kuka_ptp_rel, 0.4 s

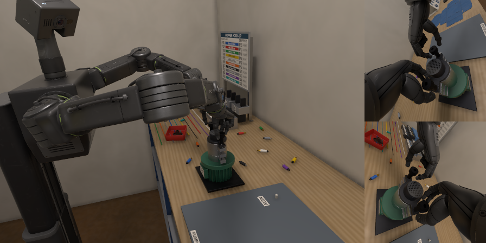R joints 106 34 -114 98 87 -40 24, 560 -58 222, -1 -2 -100, 72 69 -2, 36, tips 12 16 104, 20 64 105, 5 65 105, -8 33 52, -18 33 47. L joints 105 33 -113 95 95 -39 10, 563 52 221, -1 2 -100, -63 78 2, 37, tips 13 -15 104, 20 -64 105, 6 -64 105, -8 -34 52, -18 -34 47. Torso joints 831. Base. Camera 285 -818 604, 17 91 -37, 97 -22 -9

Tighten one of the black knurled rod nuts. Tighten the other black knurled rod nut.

R: PTP_REL {A1 -13.10, A2 -8.02, A3 18.04, A4 -24.63, A5 24.80, A6 -29.81, A7 -67.15}
R: GRIP(18.2)
R: SET_thumb({thumb_x 0.9, thumb_y 11.3, thumb_z 0.0})
R: SET_index({index_x 0.0, index_y -11.1, index_z 0.0})
R: SET_middle({middle_x 1.0, middle_y -11.2, middle_z 0.0})
R: SET_ring({ring_x 0.0, ring_y -0.1, ring_z 3.2})
R: SET_little({little_x -0.2, little_y -0.1, little_z 1.7})
L: PTP_REL {A1 0.91, A2 -9.22, A3 0.55, A4 2.71, A5 -18.36, A6 -27.60, A7 60.38}
L: GRIP(17.8)
L: SET_thumb({thumb_x -0.1, thumb_y -12.9, thumb_z 0.0})
L: SET_index({index_x 0.0, index_y 11.1, index_z 0.0})
L: SET_middle({middle_x 0.0, middle_y 11.9, middle_z 0.0})
L: SET_ring({ring_x 0.0, ring_y 0.1, ring_z 1.7})
L: SET_little({little_x 0.9, little_y 1.1, little_z 2.6})
